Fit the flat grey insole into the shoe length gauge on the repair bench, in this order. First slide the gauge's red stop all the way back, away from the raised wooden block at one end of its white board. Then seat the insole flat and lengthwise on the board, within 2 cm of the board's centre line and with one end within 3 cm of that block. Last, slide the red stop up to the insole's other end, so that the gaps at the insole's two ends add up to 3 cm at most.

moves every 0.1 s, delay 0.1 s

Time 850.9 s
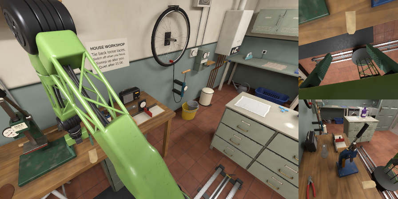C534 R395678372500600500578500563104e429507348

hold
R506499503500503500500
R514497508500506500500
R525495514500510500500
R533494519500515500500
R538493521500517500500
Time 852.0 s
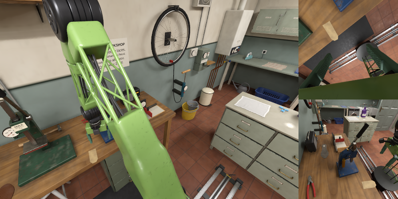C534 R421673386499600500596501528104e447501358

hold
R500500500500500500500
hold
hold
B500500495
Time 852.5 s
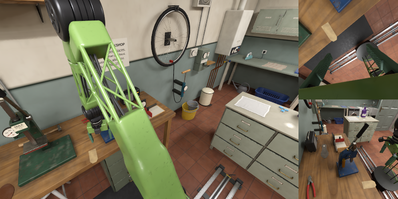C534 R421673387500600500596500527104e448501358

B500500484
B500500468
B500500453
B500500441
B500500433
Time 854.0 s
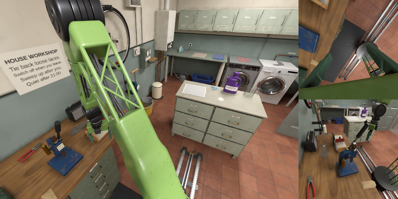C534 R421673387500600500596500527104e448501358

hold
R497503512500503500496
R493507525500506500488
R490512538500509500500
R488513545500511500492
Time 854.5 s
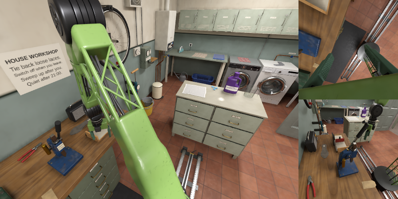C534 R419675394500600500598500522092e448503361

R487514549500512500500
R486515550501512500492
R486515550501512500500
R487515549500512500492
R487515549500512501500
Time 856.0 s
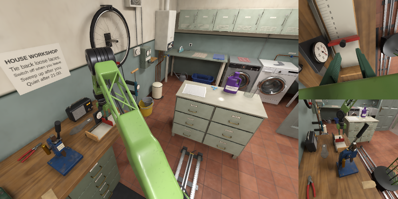C534 R399698470500600499591500458042e440548406

R499501505501501500500
hold
hold
R500508500500500500497
R499517501500500500493
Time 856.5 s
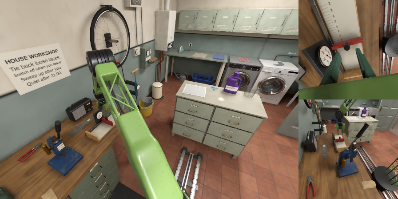C534 R397699475500600500589500455042e440551408

R499526502
R499530502
R500527502
R500520502
R500510501
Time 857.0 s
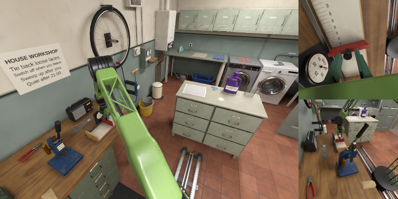C534 R397713475500600500589499455035e437560412

R499503500500500501497
hold
R500500500500500500476
hold
hold
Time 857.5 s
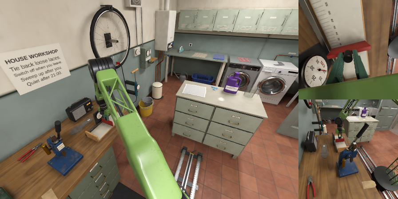C534 R397714476500600500589500455022e437562413

R501500500
R502500501
R506500509
R511500520
R517500533
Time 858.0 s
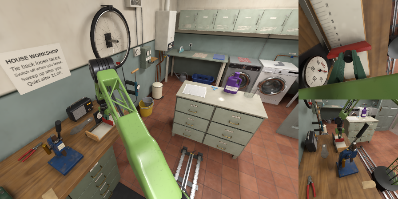C534 R398714478500600500589500455021e438563414

R520500540
R522500543
R523500544
R523500544
R523500543
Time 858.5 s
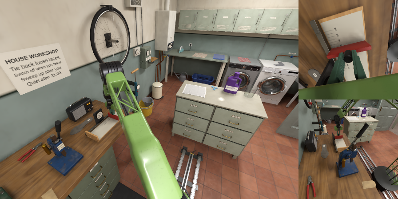C534 R408714497500600499590500456021e446570423

R521500538
R518500532
R514500525
R512500519
R508500512
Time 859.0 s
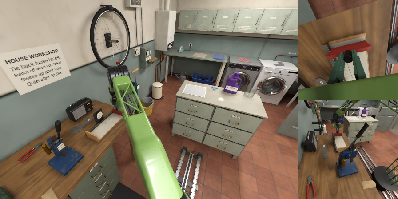C534 R416714513499600498590500456021e453579430

hold
hold
R504500504502501499515
hold
hold
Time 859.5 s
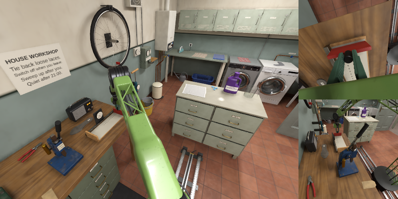C534 R417714514500600499589500455026e454581431

hold
R498492500500500500500
R499480500
R493469495500500500505
R480465487
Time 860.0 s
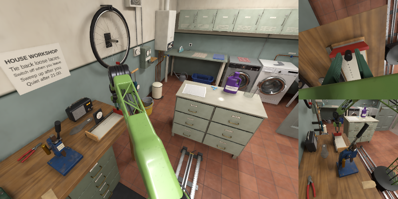C534 R417709515500600500589500455036e454578430

R467467481500500500512
R461472477
R458476476500500500507
R457479475
R456480474500499500507
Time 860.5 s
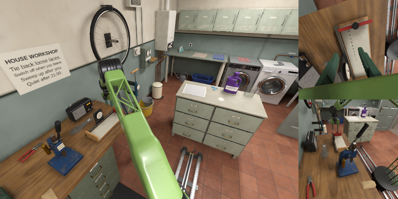C534 R398693503500600500589500455055e445566420

R456483473
R455488473500500500507
R453494473
R453498472499500500509
R453503472
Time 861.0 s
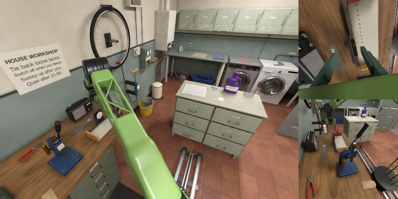C534 R373686488500600500589500455071e431562409

R454508473500500500509
R454512473
R455515473500500501508
R456517474
R457520474500500500508
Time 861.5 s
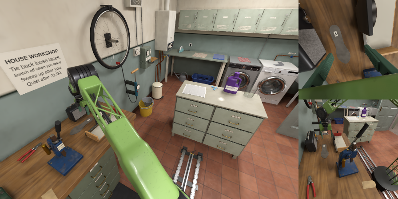C534 R348692473500600500589500455093e416568400

R456522474
R460520477500500500504
R469515481
R480510488
R491505495
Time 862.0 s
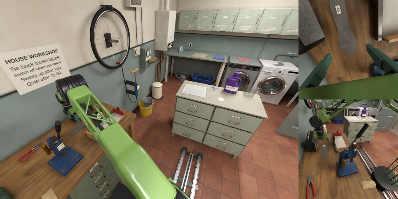C534 R328701461500600500589500455104e402579393

hold
hold
hold
R500512500
R500526499
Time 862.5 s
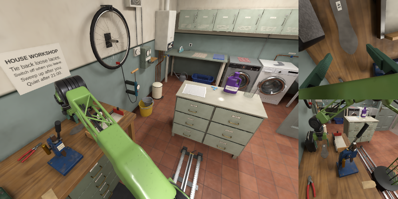C534 R327702461500600500589500455104e400581393

R500541499500499500500
R500547498
R500543499
R499536499
R500525499
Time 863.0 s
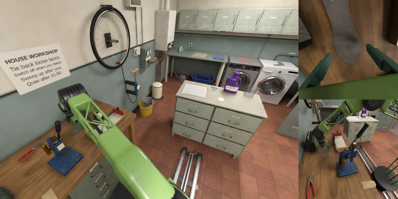C534 R327724460500600500590500456104e397594395

R500517499500500500487
R500509500
R500505500
R500502500
hold
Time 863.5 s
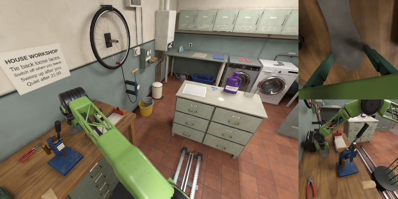C534 R326731460500600500590500456091e396600396

R500501500500500500490
hold
hold
hold
hold
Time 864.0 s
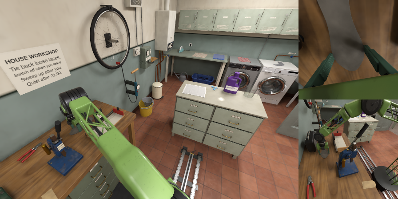C534 R326731460500600500590500456088e396600396

R500501500500500500490
hold
hold
R500488500
R500475500
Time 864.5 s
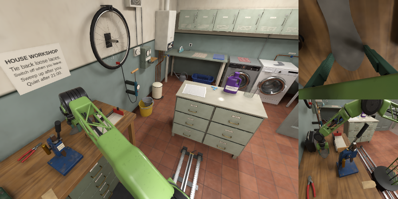C534 R327730460500600500590500456088e396600396

R501459500
R501452500
R506449499
R512450498
R520454498
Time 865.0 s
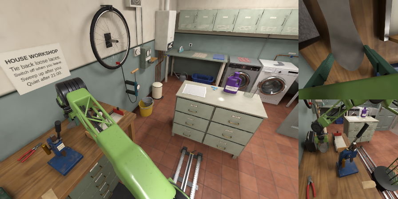C534 R328707459500600500590500456088e399584393

R529459497
R538468495
R545477494
R549487493
R550493494
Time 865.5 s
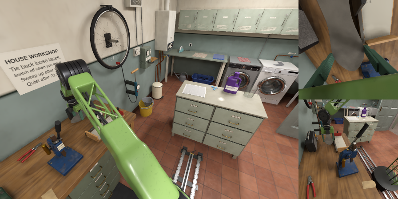C534 R347689457499600500590501456088e411559391

R551500494
R551505493
R549512493
R545520494500501499500
R537531496
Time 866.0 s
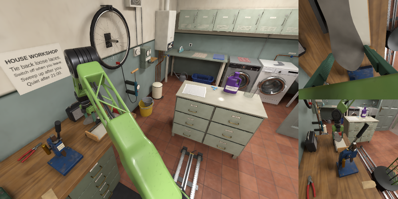C534 R375692454500600500590501456088e425545393

R528539497
R516537498
R506529499500500500500
R501516499
R500505500
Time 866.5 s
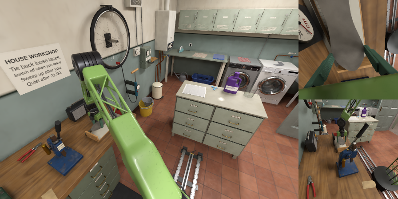C534 R385710452500600500589500455088e427552399

hold
R500500500
hold
hold
R500512499
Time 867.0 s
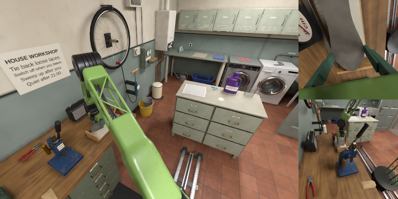C534 R385710452500600500589500455088e427553400

R499525498
R498534498
R499532498
R500525498
R499516499500500500512
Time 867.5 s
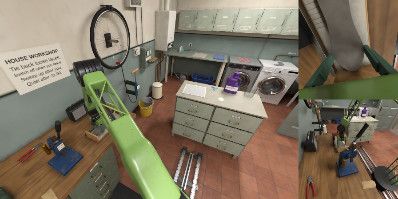C534 R385724451500600500589500455088e423562403

R500507500
hold
hold
R499502500
R500502500500500500500
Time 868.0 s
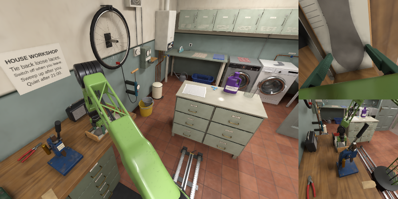C534 R385727451500600500589500455099e422565404

hold
hold
R500490501
R502478504500500500490
R508470516500500500488
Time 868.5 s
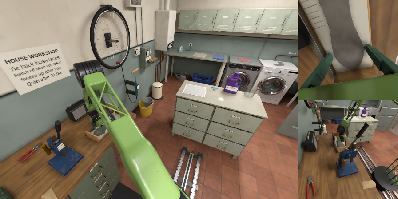C534 R385724452500600500589500455100e423564404

R515471529500500500478
R520476539
R522479542500500500481
R521481543
R521482543500500500480
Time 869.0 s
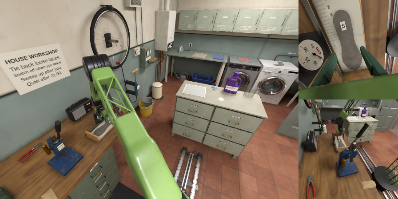C534 R394710470500600500589500455062e433557408

R522484543
R523488544500500500488
R523491545
R523493545
R523496545
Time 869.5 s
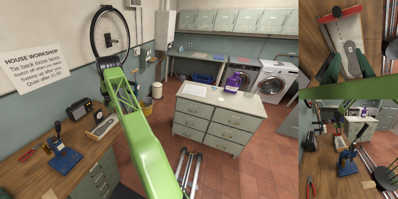C534 R406703494500600499589500455042e445561417

R523500544
R519503537
R513502527
R507501514
R503501505
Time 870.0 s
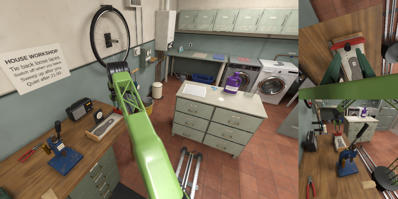C534 R415703512500600499589500455042e454572427

hold
hold
hold
R499510499500500500495
R499521500500500500491
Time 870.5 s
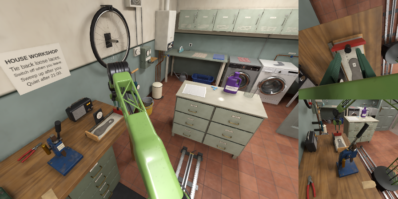C534 R416703513500600500589500455042e454572428

R499528500
R500524500
R500514500
hold
hold
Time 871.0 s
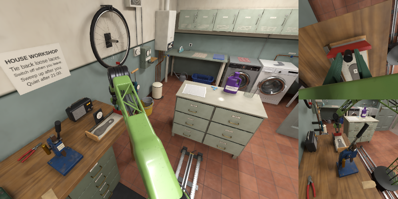C534 R416714513500600500589500455033e453580430

R500499499500500500478
hold
R500500500
hold
hold
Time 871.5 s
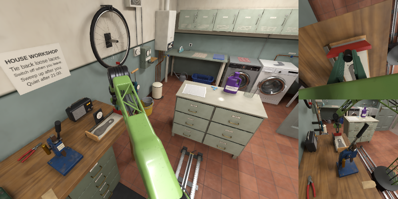C534 R416714513500600500589500455021e453580430

hold
R500500499
R496500492
R492500483
R486500470
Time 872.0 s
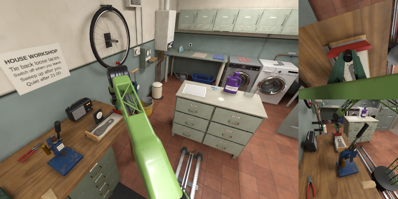C534 R415714512500600500589500455021e453579429

R482500463
R483500465
R486500471
R490499477
R492499482
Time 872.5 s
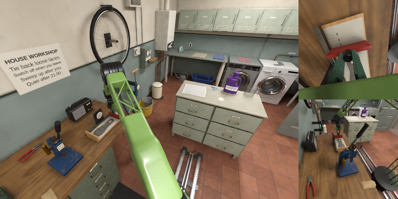C534 R408714497500600501589500455021e447571423

R495499488
hold
hold
hold
R499499496499500500515
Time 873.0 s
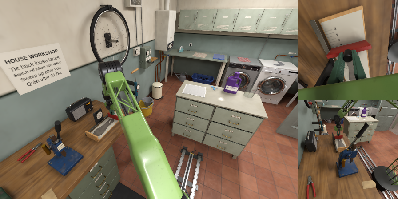C534 R406714494500600501589500455021e445569421

hold
hold
hold
R500496501500500500505
R500486500
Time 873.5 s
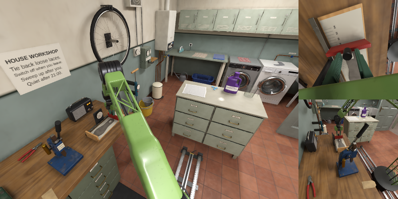C534 R406714493500600500589500455038e445569421

R499474498500500500514
R498463496
R496457493500500500527
R494456488
R493458485500500500532
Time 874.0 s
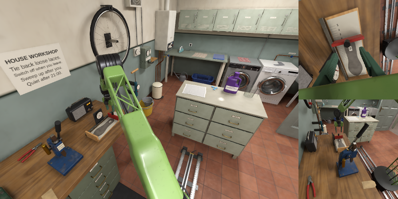C534 R405699492500600500589500455062e446558416

R492459483
R492463485500500500518
R494472488
R496483493
hold
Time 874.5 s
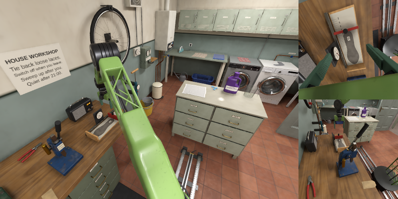C534 R401678484500600501589500455104e447543406

hold
hold
hold
hold
hold
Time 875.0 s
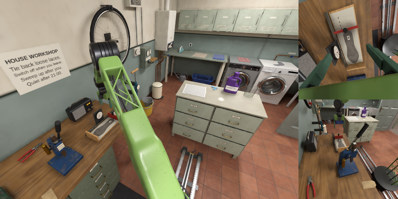C534 R401677483500600500589500455104e447542405

hold
hold
hold
hold
hold
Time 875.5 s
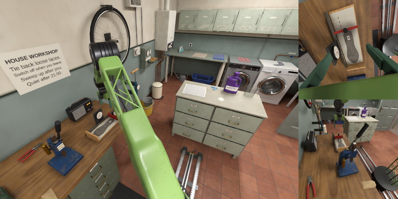C534 R401677483500600500589500455104e447542405

hold
hold
hold
hold
hold
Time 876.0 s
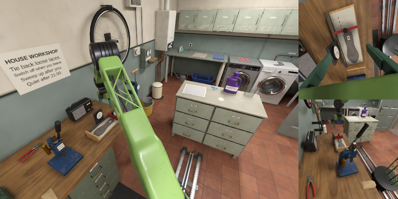C534 R401677483500600500589500455104e447542405

done
